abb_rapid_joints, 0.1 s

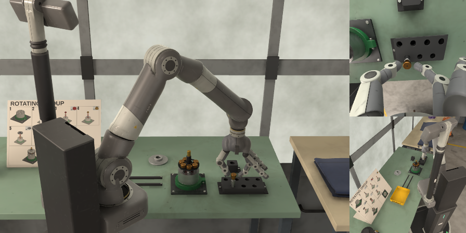R joints 5 28 -9 105 -9 55 16, 578 -111 96, 0 0 -100, 67 -74 0, 31, tips 0 -28 176, 30 123 158, 0 26 178, -30 123 159. Torso joints 760. Camera -634 -1078 1088, 61 66 -44, 74 -67 1
MoveAbsJ [4.9,27.8,-9.0,105.1,-8.8,55.5,16.4], vmax, fine, tool0;
g_MoveTo 31.1;
Set_thumb [0.0,-28.3,175.8];
Set_index [30.3,123.3,158.3];
Set_middle [0.0,26.2,177.8];
Set_ring [-30.3,122.9,158.6];
Set_torso [759.9];

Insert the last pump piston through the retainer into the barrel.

MoveAbsJ [4.9,27.9,-9.0,105.1,-8.8,55.3,16.4], vmax, fine, tool0;
g_MoveTo 22.7;
Set_thumb [0.0,-23.6,175.8];
Set_index [30.3,125.4,156.8];
Set_middle [0.0,22.6,177.8];
Set_ring [-30.3,125.5,156.1];
